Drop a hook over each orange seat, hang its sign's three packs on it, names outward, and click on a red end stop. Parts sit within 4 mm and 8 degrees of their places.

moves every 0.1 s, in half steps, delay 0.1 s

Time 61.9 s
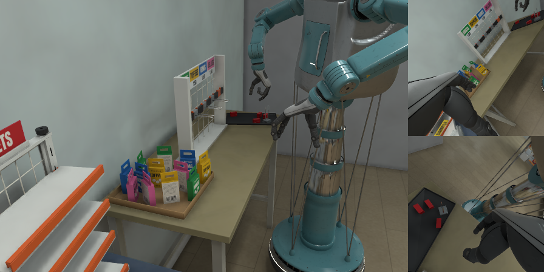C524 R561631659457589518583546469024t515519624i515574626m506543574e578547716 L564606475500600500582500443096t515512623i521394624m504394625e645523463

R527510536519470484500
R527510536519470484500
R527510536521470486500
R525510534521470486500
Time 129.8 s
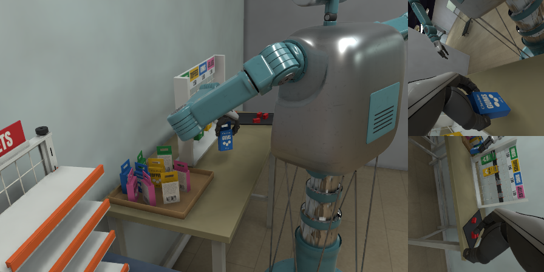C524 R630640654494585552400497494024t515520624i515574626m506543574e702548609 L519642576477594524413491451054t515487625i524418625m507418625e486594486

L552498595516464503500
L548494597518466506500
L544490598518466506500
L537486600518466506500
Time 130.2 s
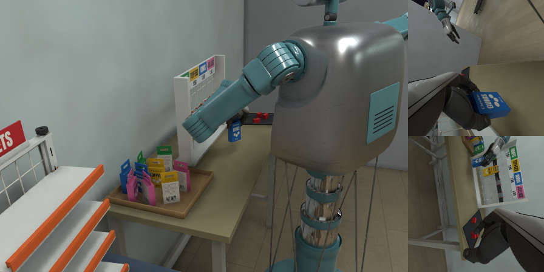C524 R630640654494585552400497494024t515520624i515574626m506543574e702548609 L530641597467590528429496430054t515487625i524418625m507418625e495604502

L530482599518466506500t501495499
L518478594516464505500
L500478586508464503500
L483480577502464502500
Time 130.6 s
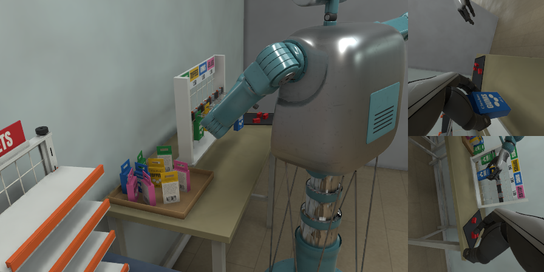C524 R630640654494585552400497494024t515520624i515574626m506543574e702548609 L536636617457586528448502414054t516487624i524418625m507418625e509608519

L469486556496472502500
L467494531494480499500
L477500512
L490500503498496500500
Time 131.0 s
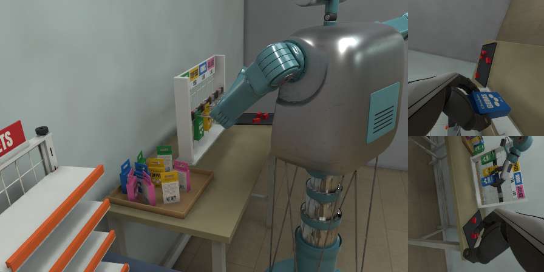C524 R630640654494585552400497493024t515520624i515574626m506543574e702548609 L530634627453587518465500406054t516487624i524418625m507418625e516605531

hold
hold
hold
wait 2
L500502500
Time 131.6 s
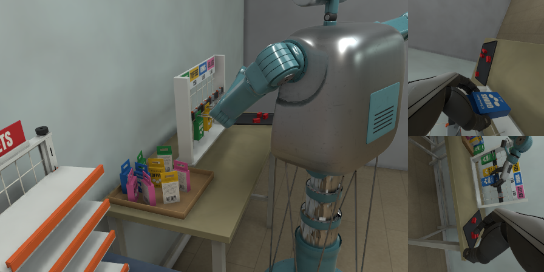C524 R630640654494585552400497493024t515520624i515574626m506543574e702548609 L530634627453587517466500406054t516487624i524418625m507418625e517604532

hold
hold
hold
L486498503502502500500
L471496508502504500500
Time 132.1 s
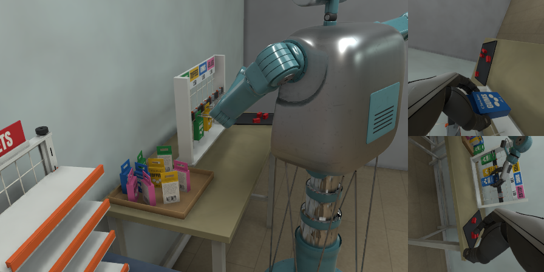C524 R630640654494585552400497493024t515520624i515574626m506543574e702548609 L530634627453587517466500406054t516487624i524418625m507418625e517604532

L465496511
L469498511
L461500515
L450500518
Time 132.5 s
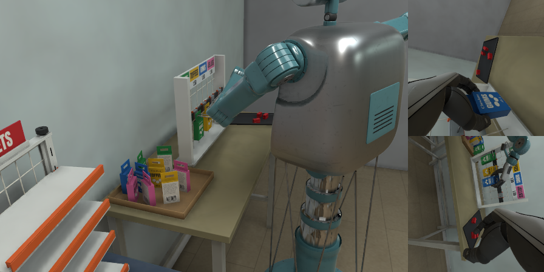C524 R630640654494585552400497493024t515520624i515574626m506543574e702548609 L523634629453586518464500407054t516487624i524418625m507418625e514603531

L444500519
L448498520
L461500515
L475500510
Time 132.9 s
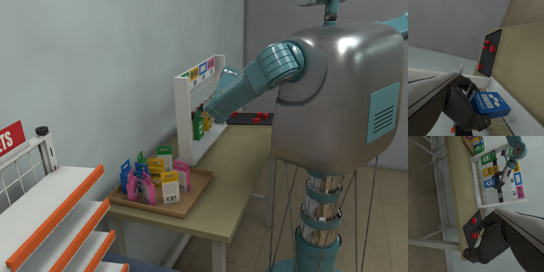C524 R630640654494585552400497493024t515520624i515574626m506543574e702548609 L513634633453587518464500407054t516487624i524418625m507418625e511599533

L488502505
hold
hold
hold
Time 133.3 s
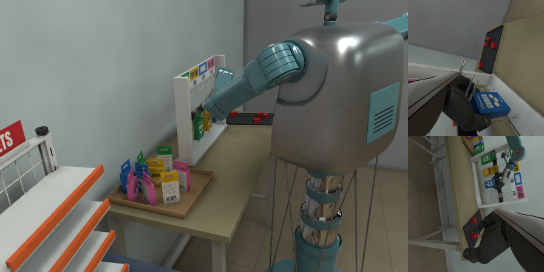C524 R630640654494585552400497493024t515520624i515574626m506543574e702548609 L509634635453586518464500407054t516487624i524418625m507418625e511598534

hold
hold
L502500500
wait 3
Lt500497500i500501500m500501500
Lt500501500i500501500m500501500
Li500499500m500499500
Lt500502500i500498500m500498500
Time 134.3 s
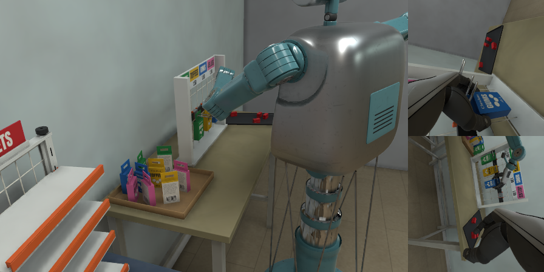C524 R630640654494585552400497493024t515520624i515574626m506543574e702548609 L509634635453586518464500407056t516489624i524418625m507418626e511598534

Lt500502500i500497500m500497500
Lt500503500i500497500m500497500
Lt500506500i500494500m500494500
hold
Li500497500
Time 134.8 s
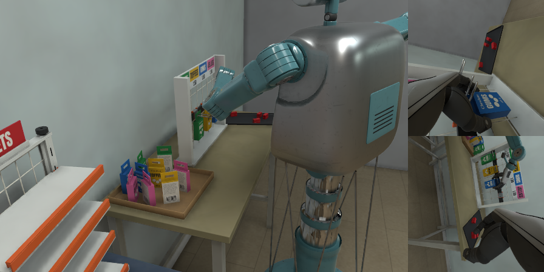C524 R630640654494585552400497493024t515520624i515574626m506543574e702548609 L509634635453586518464500407063t515492624i524414625m507414626e511598534

hold
hold
hold
L521498492
L546496484
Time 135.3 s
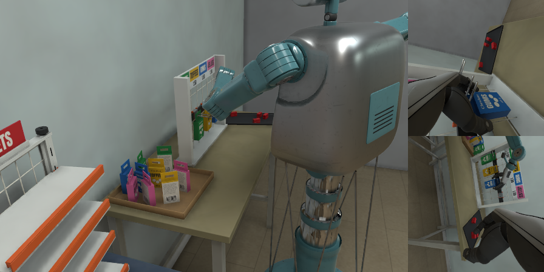C524 R630640654494585552400497493024t515520624i515574626m506543574e702548609 L510634635453586518464500407069t515495624i524411625m507411626e511598534

L566494476
L579490471t500501500i500499500m500499500
L583490467500502500500e515518491
L578492463498506498500
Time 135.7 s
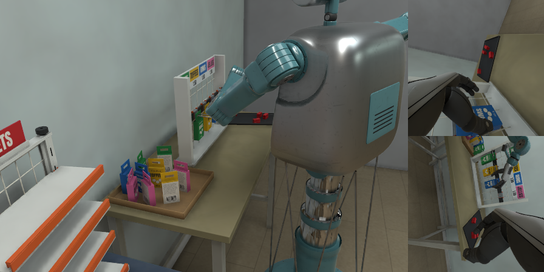C524 R630640654494585552400497493024t515520624i515574626m506543574e702548609 L524632629453586519464501407070t515496624i524411625m507410626e514602532

L555498445495514492500
L529504422491522485500
L505506402489524485500
L489508393489520487500
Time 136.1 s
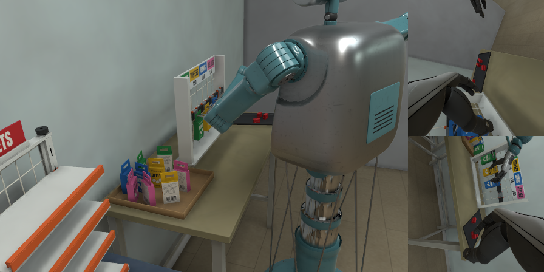C524 R630640654494585552400497493024t515520624i515574626m506543574e702548609 L535632616461590520453500412071t515496624i524410625m507410626e512606525

L476508389489514489500
L467508393489508491500
L459508394491506493500
L453506396490504495500
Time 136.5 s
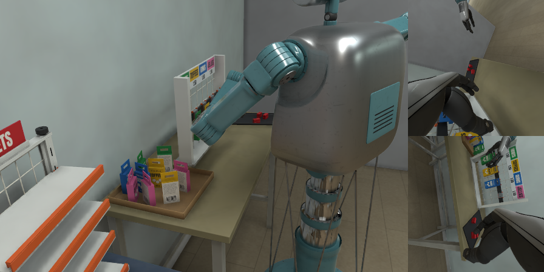C524 R630640654494585552400496493024t515520624i515574626m506543574e702548609 L530634593470594517445498416071t515496624i524410625m507410626e501608507

L447504399490500497500
L440502402490498497500
L434500408490496499500
L429498412488496503500
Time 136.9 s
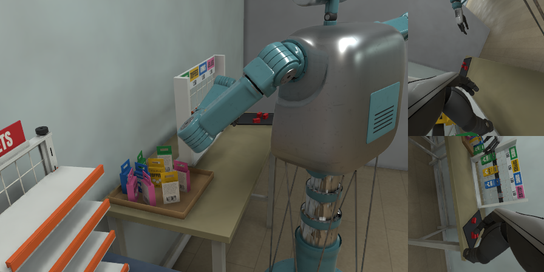C524 R630640654494585552400496493024t515520624i515574626m506543574e702548609 L519634571472595512445494417071t515496624i524410625m507410626e493604485

L425496417488494505500
L420496423490492505500
L414494430490490505500
L409494438489488507500
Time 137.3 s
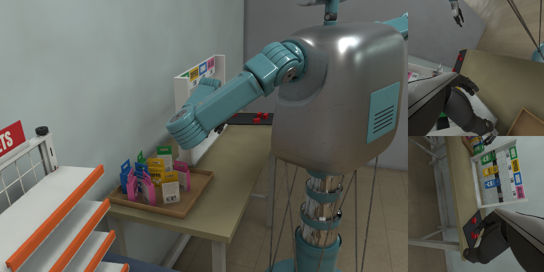C524 R630640654494585552400496493024t515520624i515574626m506543574e702548609 L502634554468595503449486415071t515496624i524410625m507410626e487592466

L402492447489486509500
L400490453489484509500
L397490463489484509500
L394490471491484509500
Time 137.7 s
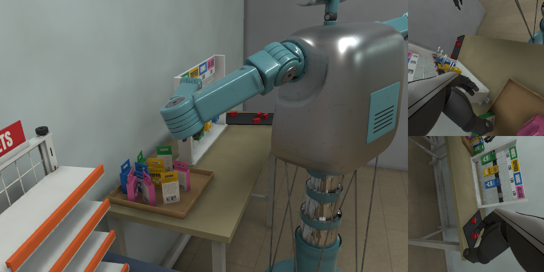C524 R630640654494585552400497493024t515520624i515574626m506543574e702548609 L481632543463593492460476412071t515496624i524410625m507410626e485580456

L391492480493482509500
L389496488495480508500
L388500498499478506500
L389506506501478506500
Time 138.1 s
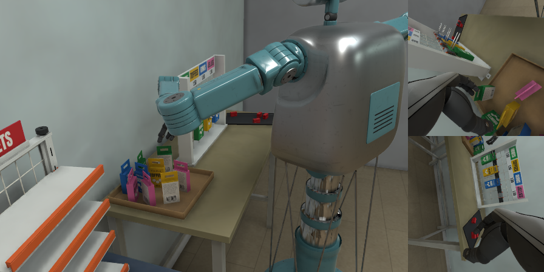C524 R630640654494585552400497493024t515520624i515574626m506543574e702548609 L458630538460590483473471408071t515496624i524410625m507410626e484577456

L394520513506476503500
L408534516510474501500
L439538513512476501500
L469536507512482501500
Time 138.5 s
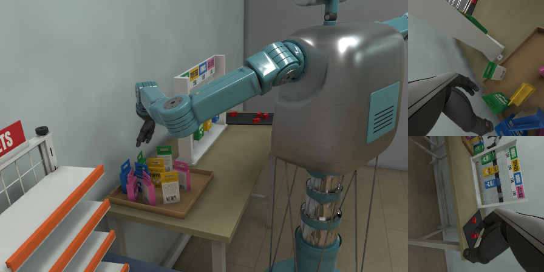C524 R630640654494585552400497493024t515520624i515574626m506543574e702548609 L437635541463591480490475404071t515496624i524410625m507410626e483582464

L490522503506490501500
L500508502502496500500
hold
hold
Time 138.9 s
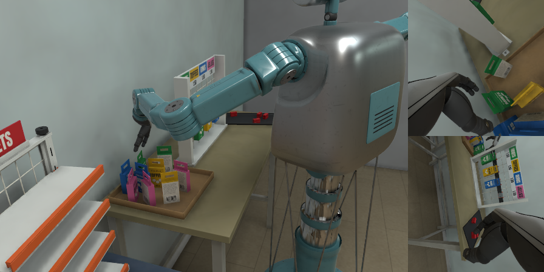C524 R630640654494585552400497493024t515520624i515574626m506543574e702548609 L435639542464592482497479402071t515496624i524410625m507410626e483585465

L500516500
L500534500
L502552500
L502560502
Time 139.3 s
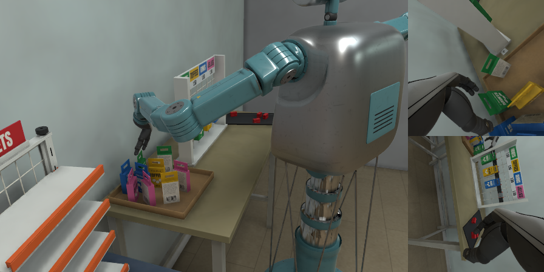C524 R630640654494585552400497493024t515520624i515574626m506543574e702548609 L435644542464591482497479402071t515496624i524410625m507410626e484586466

L502560500
L500552500t500496500i500502500m500503500
L500542500i500501500m500501500
L500532500t500493500i499503500m500503499
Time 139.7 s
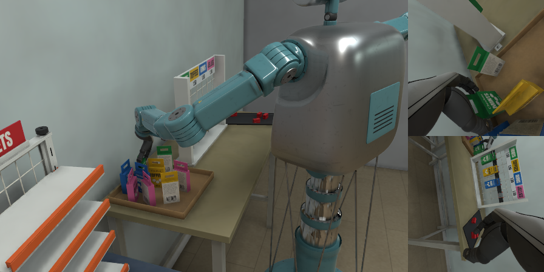C524 R630640654494585552400497493024t515520624i515574626m506543574e702548609 L435655542464591482497479402069t515495624i524411625m507411626e486591468

L500518500t500498500i500504500m500503500
Lt500496500i500502500
Lt500501500i500502500
Lt500497500i500502500m500502500
Lt500495500i500505500m500505500
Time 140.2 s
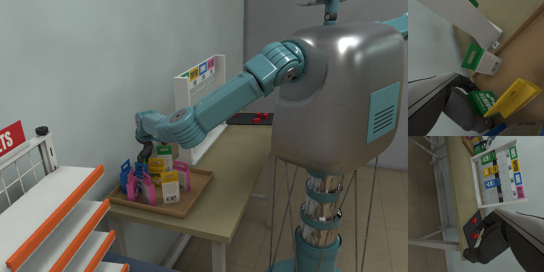C524 R630640654494585552400497493024t515520624i515574626m506543574e702548609 L435659542464591482497479402061t516490624i524414625m507414625e487593469

Li500505500m500505500
Lt499500500i500500499m500501500
Lt500496500i500501500m500501500
L500500500t500494500
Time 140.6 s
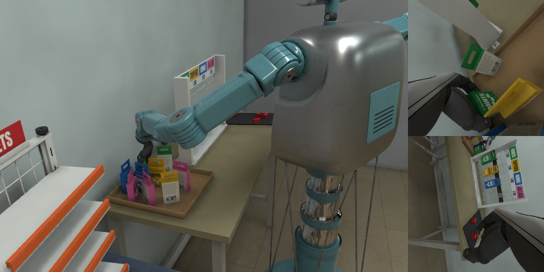C524 R630640654494585552400497493024t515520624i515574626m506543574e702548609 L435659542464591482497479402058t515489624i524417625m507417626e487593469

Lt500493500i500503500m500503499
hold
hold
L500480500
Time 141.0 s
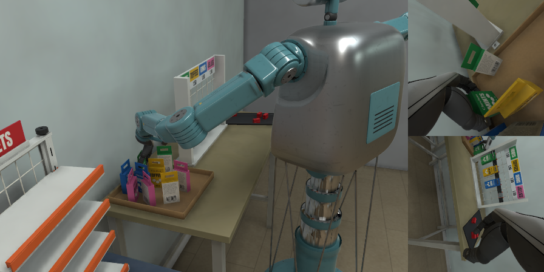C524 R630640654494585552400497493024t515520624i515574626m506543574e702548609 L435659542464591482497479402056t515488624i524417625m507417625e487593469

L500458500502500500500
L502430498508498499500
L508412499514496497500
L518400496523496494500
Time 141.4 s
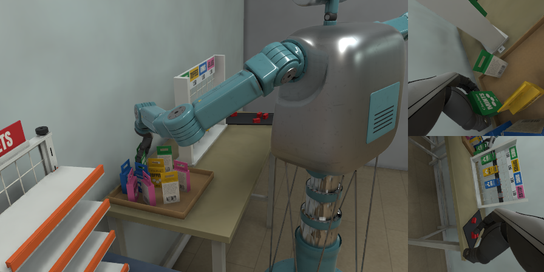C524 R630640654494585552400497493024t515520624i515574626m506543574e702548609 L436648542465592485497483402056t515488624i524417625m507417625e486589466

L535400495527498492500e500442436
L559416495527502490500e504434432
L580436499523506490500e507434438
L596460502517512489500
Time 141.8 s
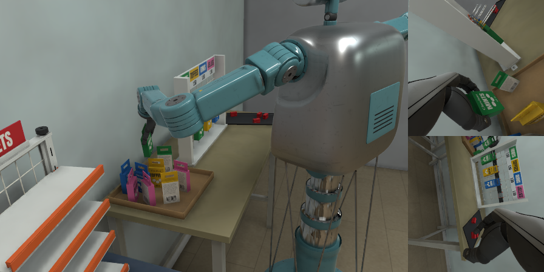C524 R630640654494585552400497493024t515520624i515574626m506543574e702548609 L445629541470595502497501400056t515488624i524417625m507417625e485577453

L606480507509516489500
L609496512503518490500
L609508518501520492500
L607514521497522494500
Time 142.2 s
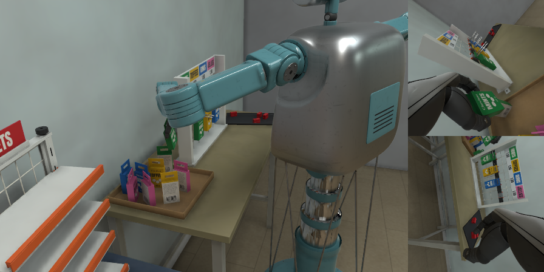C524 R630640654494585552400497493024t515520624i515574626m506543574e702548609 L468625543477597511486507401056t515488624i524417625m507417625e487568446

L604516527494522495500
L604518533492520497500
L603522539490518499500t501495500i499503500
L598520547490514501500
